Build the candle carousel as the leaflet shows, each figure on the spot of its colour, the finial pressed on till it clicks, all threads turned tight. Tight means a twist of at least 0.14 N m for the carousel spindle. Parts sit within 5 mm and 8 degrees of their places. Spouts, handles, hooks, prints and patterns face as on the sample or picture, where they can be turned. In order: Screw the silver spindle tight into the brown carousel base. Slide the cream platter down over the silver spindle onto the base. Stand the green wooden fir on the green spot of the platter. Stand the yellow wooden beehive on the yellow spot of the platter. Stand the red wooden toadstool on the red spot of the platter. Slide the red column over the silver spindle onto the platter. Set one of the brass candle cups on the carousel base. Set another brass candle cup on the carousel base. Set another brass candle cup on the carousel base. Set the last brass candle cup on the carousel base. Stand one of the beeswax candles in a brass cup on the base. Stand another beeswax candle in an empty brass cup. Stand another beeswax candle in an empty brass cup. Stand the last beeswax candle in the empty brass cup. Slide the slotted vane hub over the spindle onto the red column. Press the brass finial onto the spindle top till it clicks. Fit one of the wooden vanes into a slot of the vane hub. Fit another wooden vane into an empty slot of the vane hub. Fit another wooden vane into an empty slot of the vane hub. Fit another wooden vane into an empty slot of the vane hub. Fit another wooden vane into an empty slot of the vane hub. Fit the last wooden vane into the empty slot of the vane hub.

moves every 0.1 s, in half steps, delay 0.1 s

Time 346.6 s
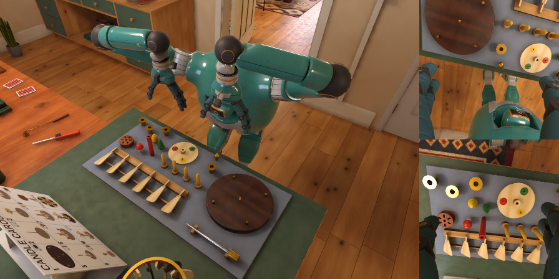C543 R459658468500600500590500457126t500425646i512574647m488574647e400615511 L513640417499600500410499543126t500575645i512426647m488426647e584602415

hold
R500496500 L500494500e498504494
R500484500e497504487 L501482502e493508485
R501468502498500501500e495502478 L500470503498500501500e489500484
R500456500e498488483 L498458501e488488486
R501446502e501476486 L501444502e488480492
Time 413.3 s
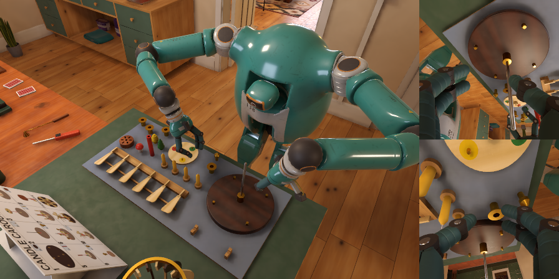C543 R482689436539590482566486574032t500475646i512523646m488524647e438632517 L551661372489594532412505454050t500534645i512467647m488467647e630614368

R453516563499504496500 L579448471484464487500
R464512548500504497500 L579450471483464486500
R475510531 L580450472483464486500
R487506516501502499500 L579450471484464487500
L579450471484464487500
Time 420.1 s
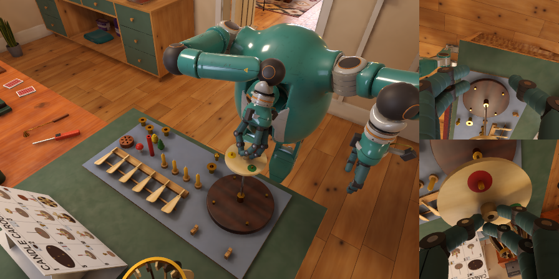C543 R526647389475589462563485424005t500485645i512517647m488498643e476605448 L590637358500600500457500410050t500534645i512467647m488467647e657597383

hold
R500500500
R499504499496494499500
R500508497494488497500
R500512497494490497500
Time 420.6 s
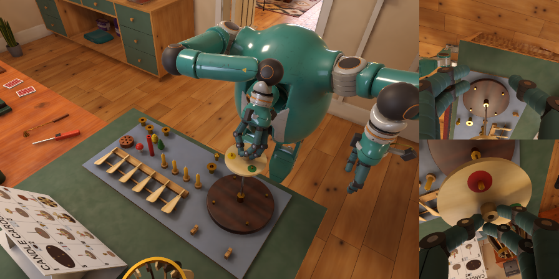C543 R525648388478588459566482427005t500485645i512517647m488498643e474606449 L590636358500600500457500410050t500534645i512467647m488467647e657597383

R500514497494494497500
R500518500497496497500
R500524500
R500538500
R500552500
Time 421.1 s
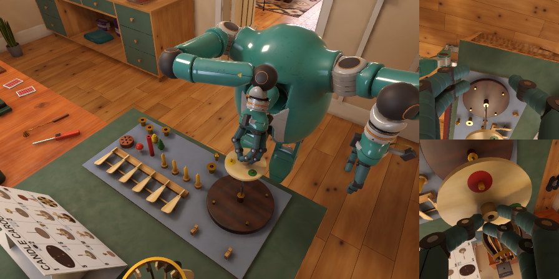C543 R525654388481588456568480430005t500485645i512517647m488498643e472610450 L590636358500600500457500410050t500534645i512467647m488467647e657597383

R500556500
R500558500
R500558500
R500558500
R500560500
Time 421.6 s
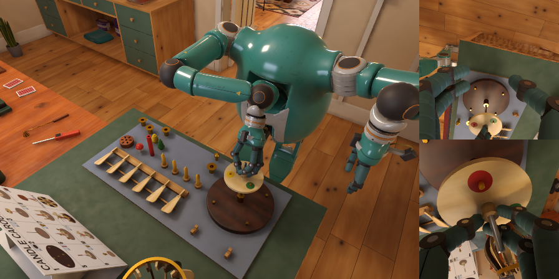C543 R526670388481588456568480430005t500485645i512517647m488498643e472620450 L590636358500600500457500410050t500534645i512467647m488467647e657597383

R500558500
R500558500
R500558500e504526501
R500552500
R500542500
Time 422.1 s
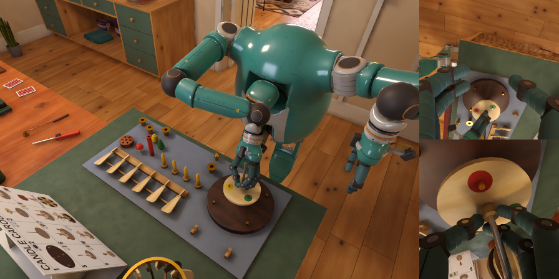C543 R526685388480588456569480430005t500485645i512517647m488498643e472627450 L590636358500600500457500410050t500534645i512467647m488467647e657597383

R500534500
R500522500i500487495
R499510499 L500500500
hold
R500500500
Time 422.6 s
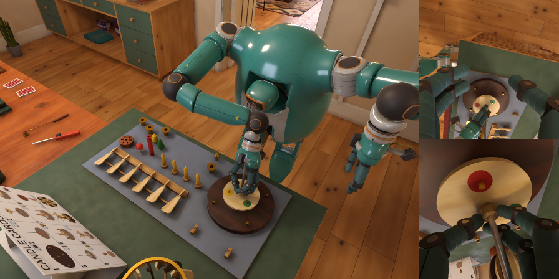C543 R526691388481588456569480430005t500485645i512517646m488498643e473631451 L590636358500600500457500410050t500534645i512467647m488467647e657597383

hold
Rt500505498i500490496
Rt500502499i500497499
R500498500t500499500i500501500m500501500
Rt500498500i500502500m500502500
Rt500497500i500503500m500504500
Rt500496500i500504500m500505501
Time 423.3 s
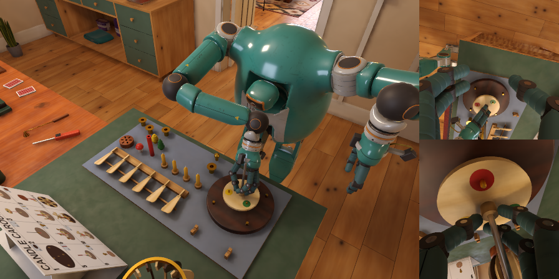C543 R526691388481588456569480430009t500483645i512519647m488499643e472631451 L590636358500600500457500410050t500534645i512467647m488467647e657597383

Rt500492501i500508500m500520503
Rt500494501i500504500m500520503
Rm500517502
Rm500509501
Rt500499500m500505501
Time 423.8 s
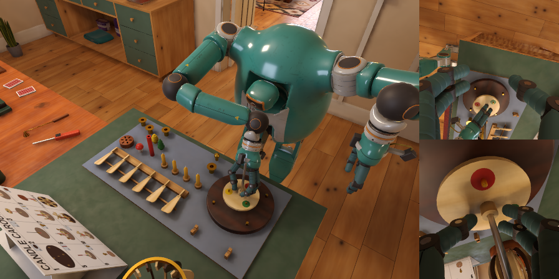C543 R526691388481588456569480430029t500476646i512525647m488520646e472631451 L590636358500600500457500410050t500534645i512467647m488467647e657597383

hold
hold
R500478500
R501454504
R506436514
R510426524
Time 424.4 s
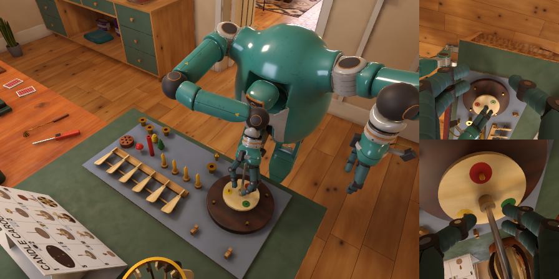C543 R526684389481588456569480430032t500475646i512525647m488524647e472627450 L590636358500600500457500410050t500534645i512467647m488467647e657596383

R509420523
R507424515
R504426507
R501426504501500501500e503450497
R499426501e503448500
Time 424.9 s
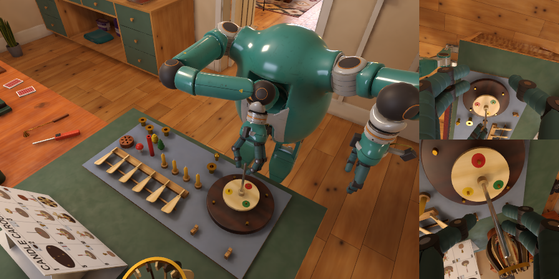C543 R528663393481588456568480430032t500475646i512525647m488524647e472614450 L590636358500600500457500410050t500534645i512467647m488467647e657597383

R494430503501498501500t500499500i500501500m500502500
R475448520503492500500
R450472540507484499500t500499500
R431498553510478498500t500499500
R423520559510476501500
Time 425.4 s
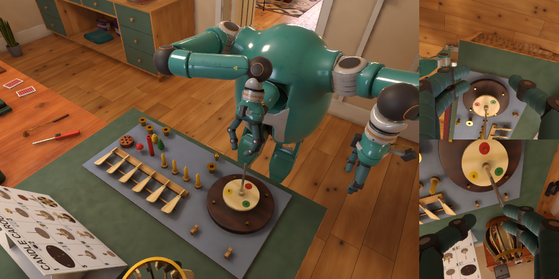C543 R520649399485589458574482436034t500474646i512525647m488525647e461609459 L590637358500600500457500410050t500534645i512467647m488467647e657597383

R420532562511474503500
R421534560511474503500
R421534560511476503500
R423534559511476503500
R423532562511474503500
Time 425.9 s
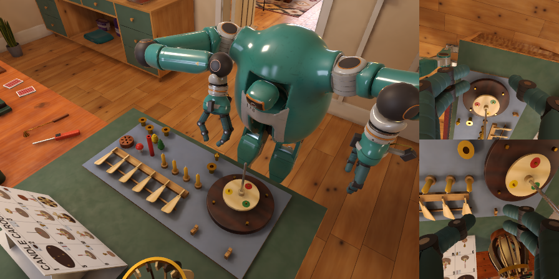C543 R499658416492593464588489454035t500474646i512525647m488526647e443615485 L590636358500600500457500410050t500534645i512467647m488467647e658597383

R423532562511474503500e464500608
R423532559511476503500
R423534559511474503500
R421534560511474503500
R421532560510474504500
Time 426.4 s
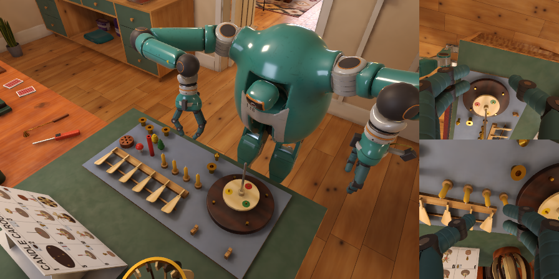C543 R477667434498596473597495476035t500474646i512525647m488526647e437615514 L590636358500600500457500410050t500534645i512467647m488467647e658597383

R421532560510474504500
R423534559511474503500
R423534559511474503500
R424536557510476504500
R440550544507482504500
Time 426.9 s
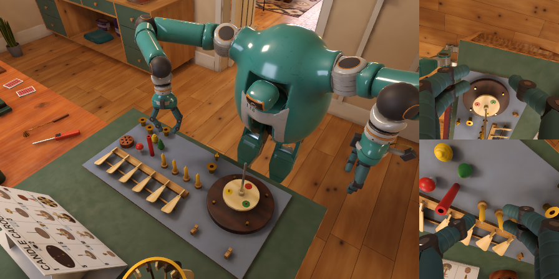C543 R458676449501598482600498497035t500474646i512525647m488526647e438612532 L590636358500600500457500410050t500534645i512467647m488467647e657597383

R461564529504486501500
R480558514
R494542503501498501500e497510497
R500522500
R501506499
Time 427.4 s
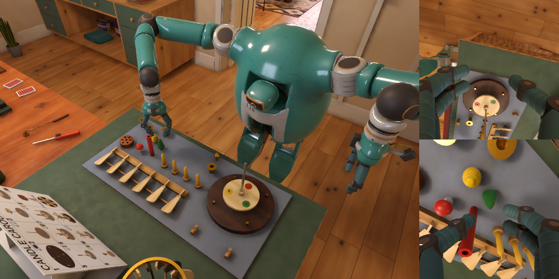C543 R448690457502599486600499508035t500474646i512525647m488526647e439614537 L590636358500600500457500410050t500534645i512467647m488467647e657597383

hold
hold
R500518500
R500538500501500501500
R500550500
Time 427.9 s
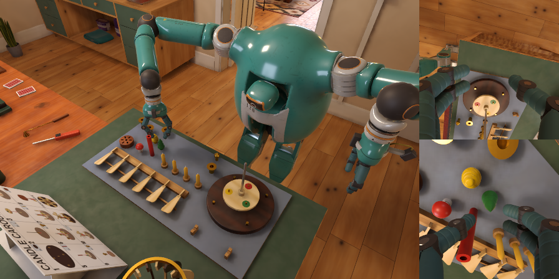C543 R449693457501599487600500508035t500474646i512525647m488526647e439616535 L590636358500600500457500410050t500534645i512467647m488467647e657597383

R500550500t500505500i500495500m500496500
R500542500m500495500
R500528500t500501500i500499500m500499500
R500514500t500505499i500496499m500496499
Rt500501500i500499500m500499500
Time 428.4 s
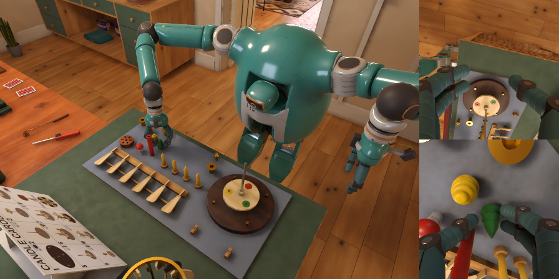C543 R449704457501599487600500508028t500477646i512522647m488522647e438621534 L590636358500600500457500410050t500534645i512467647m488467647e657597383

Rt500504499i500497499m500497499
Rt500503500i500497500m500498500
Rt500504500i500496500m500496500
Rt500504501i500496501
Rt500504500i500496500m500496500
Rt500499500i500501500m500496500
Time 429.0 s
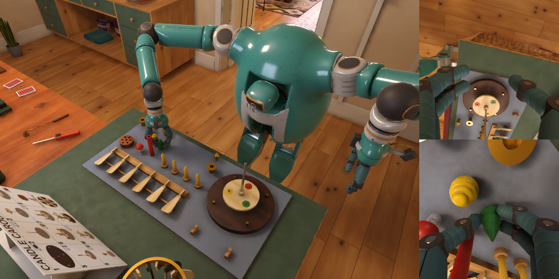C543 R449704457501599487600501508018t500483646i512518647m488518646e438621534 L590636358500600500457500410050t500534645i512467647m488467647e657597383

Rt500503499i500498499m500499500
Rt500507498i500495499m500497499
Rt500510496i500493498m500496498
Ri500493498m500494498
Rt500509496i500492497m500493497
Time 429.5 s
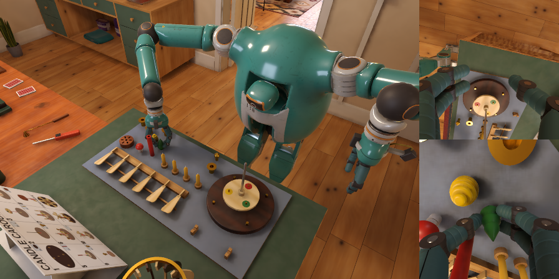C543 R449704457501599487600500508016t500484646i512517647m488517647e438621534 L590636358500600500457500410050t500534645i512467647m488467647e657597383

Rt500508497
hold
hold
R500492500
R500480500
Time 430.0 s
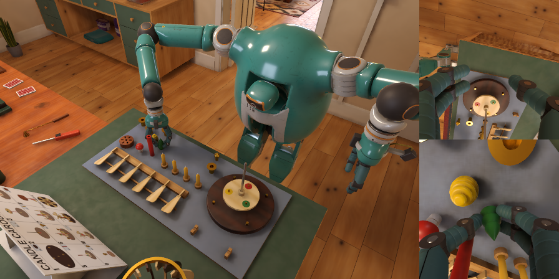C543 R449704457501599487600500508015t500484645i512517647m488517646e438621534 L590636358500600500457500410050t500534645i512467647m488467647e657597383

R500460500
R501442499500502500500
R508434494501506499500
R520434483501514499500
R541444464500528500500
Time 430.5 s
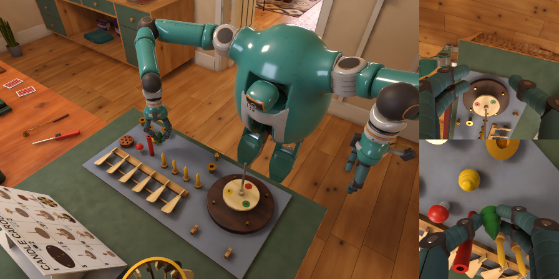C543 R449692456501599487600500506015t500484645i512517647m488517646e439616535 L590636358500600500457500410050t500534645i512467647m488467647e657597383

R562454446500544500500e489508431
R570458434501550499500
R571458433501552499500
R570462437500552500500
R571460436500552500500
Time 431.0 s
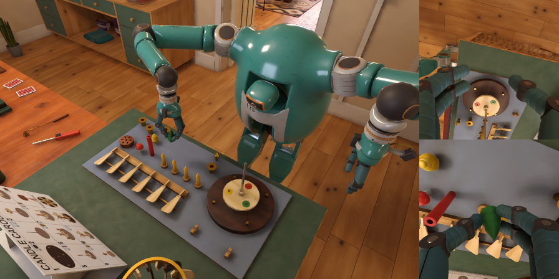C543 R467678440495599488593500463015t500484645i512517647m488517646e437618511 L590636358500600500457500410050t500534645i512467647m488467647e657597383

R570460434501552499500
R570460434500552500500
R570460434500552500500
R571460436500552500500
R571460436500550500500
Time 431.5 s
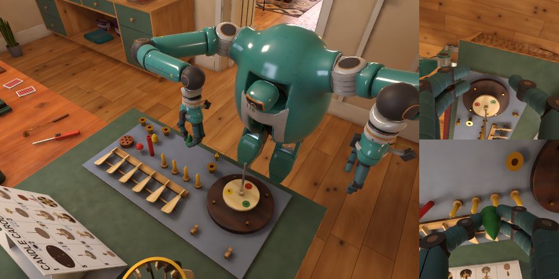C543 R486666421490599492565501424015t500484645i512517647m488517646e446617480 L590636358500600500457500410050t500534645i512467647m488467647e657597383

R571460436499550499500e558456409
R570460434499552499500e566442419
R569460436500552500500e573450423
R571460436500552500500e580444430
R570462434500550500500e584450437
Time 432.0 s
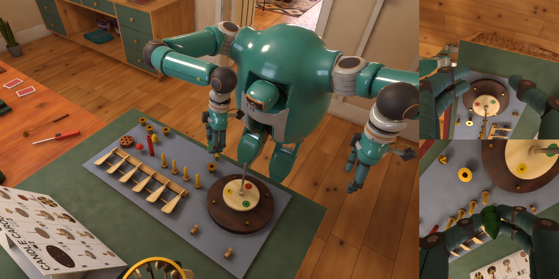C543 R506655403487599498521501402015t500484645i512517647m488517646e465604457 L590636358500600500457500410050t500534645i512467647m488467647e657597383

R569456433497550500500
R570464434497550500500
R570478434497552500500
R570498434500550500500
R553538449500538500500
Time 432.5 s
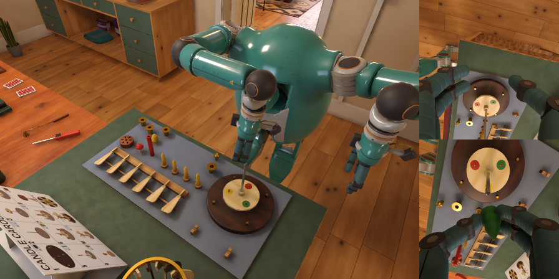C543 R525647385487599504473500404015t500484645i512517647m488517646e493598442 L590636358500600500457500410050t500534645i512467647m488467647e657597383

R534576466497526500500
R514596483497514500500e515548487
R501602493e500550494
R499598499e493552496
R500592500e494550497
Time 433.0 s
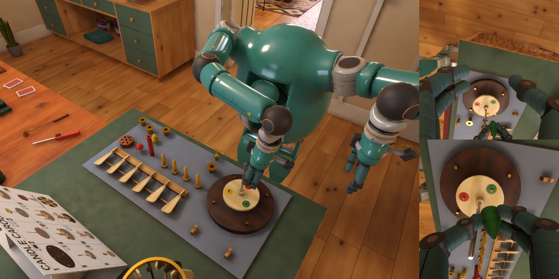C543 R531666379487599506457500410015t500484645i512517647m488517646e499608438 L590636358500600500457500410050t500534645i512467647m488467647e657596383

R500572500e497538497
R500546500
R500524500
hold
hold
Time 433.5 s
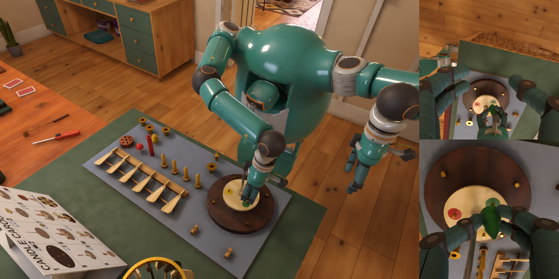C543 R531683379487599505457499410015t500484645i512517647m488517646e498617438 L590636358500600500457500410050t500534645i512467647m488467647e657597383

R500498500501500499500
hold
R500500500
R500502500
R497508500494500500500
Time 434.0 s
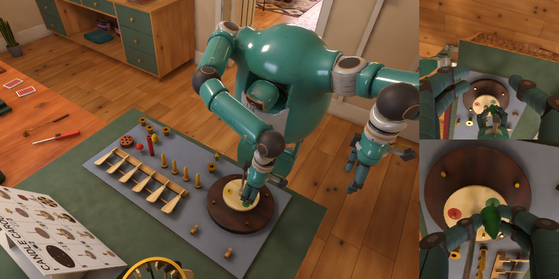C543 R531683379488599506457500410015t500484645i512517647m488517646e498618438 L590636358500600500457500410050t500534645i512467647m488467647e657597383

R494514500490500499500
R493516501490500496500t500507498i500491497m500493498
R494514500493500496500
R497514500496500499500
R500514500
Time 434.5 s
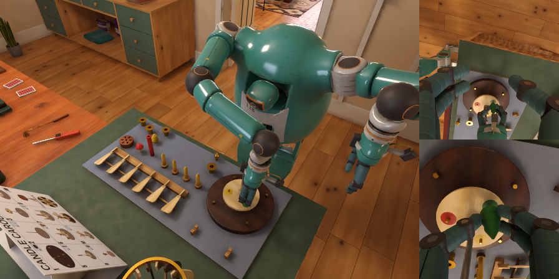C543 R530687379490599499457494410015t500484646i512516647m488516646e493619439 L590636358500600500457500410050t500534645i512467647m488467647e657597383

R500516500
R500514500
R500508500
hold
hold
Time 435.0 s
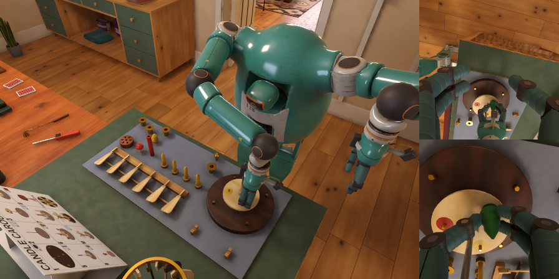C543 R530690379489599499457494410015t500484646i512516647m488516646e493621439 L590636358500600500457500410050t500534645i512467647m488467647e657597383

R501500501500496500500
R503500500500490500500
R503500500500488500500
R504500501500490500500t500506498i500494498m500495498
R501500501500494500500t500502499i500498499m500498499
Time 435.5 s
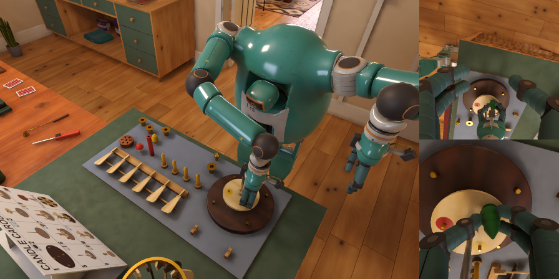C543 R531690379489599498464494407016t500484646i512516647m488516646e493621439 L590636358500600500457500410050t500534645i512467647m488467647e657597383

Rt500499500i500501500m500501500
R500500500t500498500i500502500m500502500
Rt500497500i500504500m500504500
Rt500496500i500505500m500504500
Rt500492500i500507500m500508500
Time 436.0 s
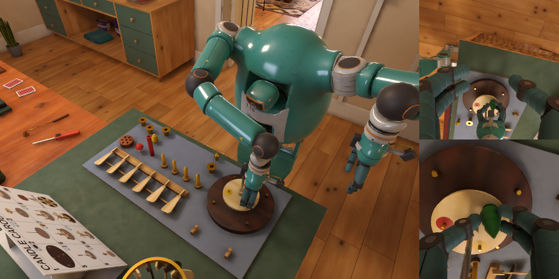C543 R531690379489599498465494407023t500480646i512520647m488520646e493621439 L590636358500600500457500410050t500534645i512467647m488467647e657597383

Rm500505500
hold
hold
hold
hold
R500476500
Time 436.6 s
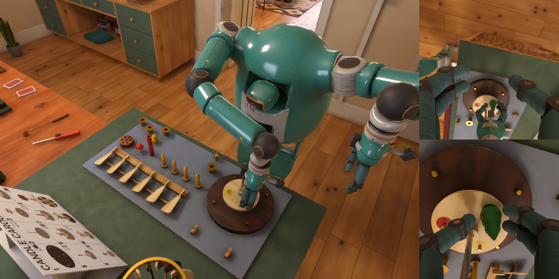C543 R531690379489599498465494407034t500474646i512525647m488525646e493621439 L590636358500600500457500410050t500534645i512467647m488467647e657597383

R501450501
R500434500
R500430500e499456501
R500426500e500452503
R499424501
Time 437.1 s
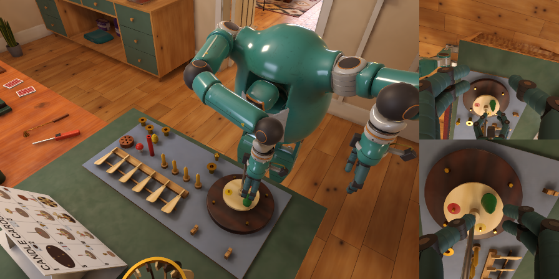C543 R531672379490599498465494407034t500474646i512525647m488525646e492611440 L590636358500600500457500410050t500534645i512467647m488467647e657597383

R500424500
R499424501t500497500i500503500m500503500
R496426504
R489432511500504500500
R464456534500512497500
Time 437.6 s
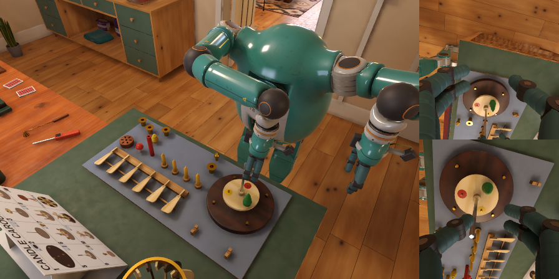C543 R530652380490599498464494407039t500471646i512528647m488527646e492601441 L590636358500600500457500410050t500534645i512467647m488467647e657597383

R438486560499522496500e411488542
R424512572499526496500e397500553
R423524573497526494500
R426530573497528494500
R427530572499528496500
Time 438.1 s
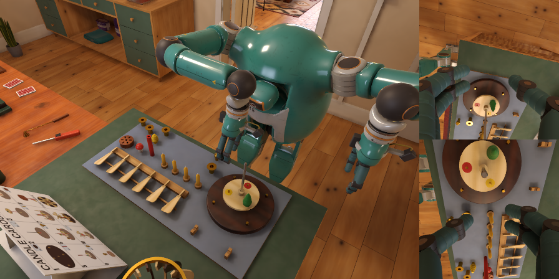C543 R511654399494600496443493418040t500471646i512528647m488528646e466602456 L590636358500600500457500410050t500534645i512467647m488467647e657597383

R427532572499526496500
R424532572497526494500
R424530572497528494500e435512590
R426530573499528496500e443508595
R427530572499526496500
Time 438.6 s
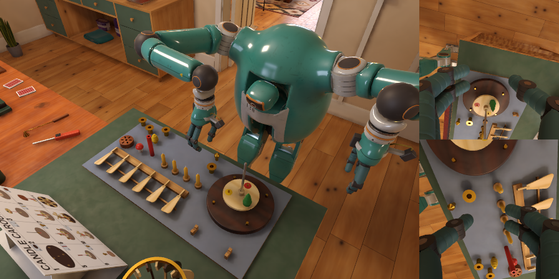C543 R491663419497600494423494436040t500471646i512528647m488528646e446606480 L590636358500600500456500410050t500534645i512467647m488467647e657597383

R427530572497526494500
R426532570497526494500
R426530570497526494500
R426530570497528494500
R427530572499528496500
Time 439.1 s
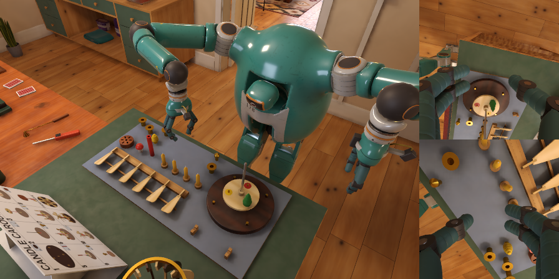C543 R470671438500600491409497458040t500471646i512528647m488528646e438609510 L590636358500600500457500410050t500534645i512467647m488467647e658597383

R427530572497526497500
R426530570496526496500
R427534569496526496500e517480595
R431542564496526496500e521478579
R441556557497522497500
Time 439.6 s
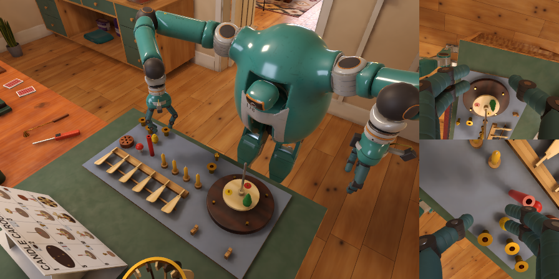C543 R450681458501599488402499482040t500471646i512528647m488528646e441605537 L590636358500600500457500410050t500534645i512467647m488467647e658596383

R452566546499516499500
R466560531499512499500
R479538519497508500500
R490520510
R497506503500502500500
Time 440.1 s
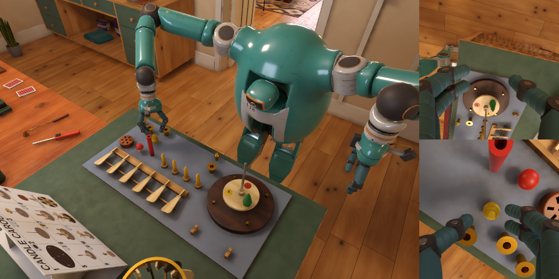C543 R442694466501599486400500492040t500471646i512528647m488528646e442606543 L590636358500600500457500410050t500534645i512467647m488467647e657596383

hold
hold
hold
hold
R501514499
R500532500501498501500
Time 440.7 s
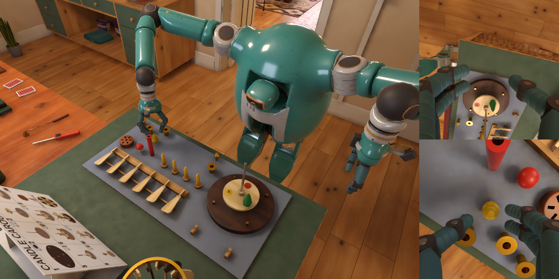C543 R442694466501599486400500492040t500471646i512528647m488528646e442606543 L590636358500600500457500410050t500534645i512467647m488467647e658596383

R500542500
R500542500t500505500i500495500m500496500
R500534500m500495500
R500524500t500505500i500495500
R500510500t500503499i500497499m500498500
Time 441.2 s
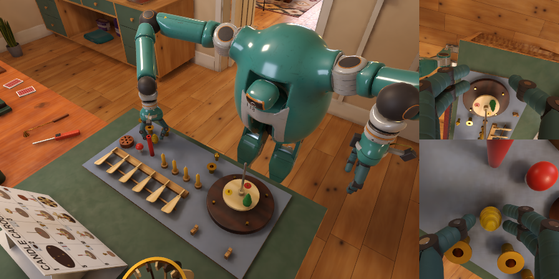C543 R442704466501599487400499491031t500475646i512524647m488524646e441612540 L590636358500600500457500410050t500534645i512467647m488467647e657596383

R500504500t500507498i500495499m500496499
Rt500501500i500499500m500499500
R500500500t500503500i500496500m500496500
Rt500498501i500496501
Rm500496500
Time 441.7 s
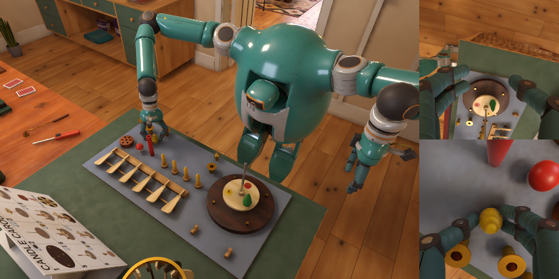C543 R442705466500599487400499491024t500479645i512520647m488521646e441612540 L590636358500600500457500410050t500534645i512467647m488467647e658596383

Rt500501500i500500499m500501500
Rt500506499i500499499m500499500
Rt500509497i500497498m500497499
Rt500509497i500495498m500494498
Ri500493498m500492498
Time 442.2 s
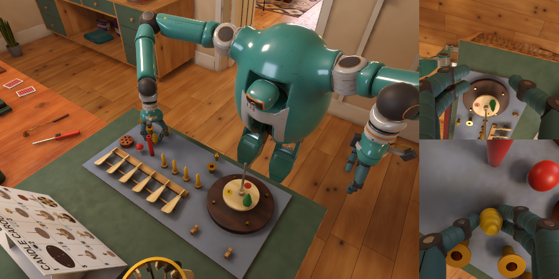C543 R442705466500599487400499491022t500481645i512519646m488520646e441612540 L590636358500600500457500410050t500534645i512467647m488467647e658596383

hold
hold
R500492500
R501482499
R506462494
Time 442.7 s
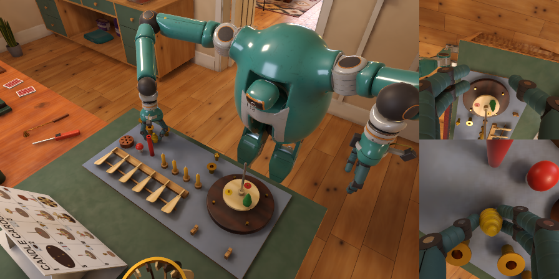C543 R442703466500599487400499491021t500481645i512518646m488519646e441611541 L590636358500600500457500410050t500534645i512467647m488467647e657596383

R511442489500498500500
R520424480500494500500
R532418470500490500500
R545432457500488500500
R553456446500486500500
